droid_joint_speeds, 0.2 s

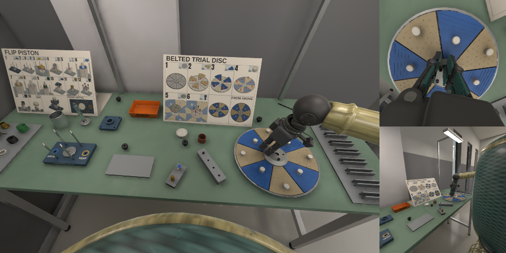R joints 96 57 81 129 -94 -73 17, 596 -152 58, 12 18 -98, 83 -56 0, 16. Torso joints 602. Base. Head 17 47. Camera 127 22 601, 66 20 -73, 29 -96 0

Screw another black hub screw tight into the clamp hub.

[-0.03, 0.01, 0.08, -0.14, 0.49, -0.01, -1.95, 0.86, -0.021, 0.000, 0.000, 0.00, 0.00, 0.00]
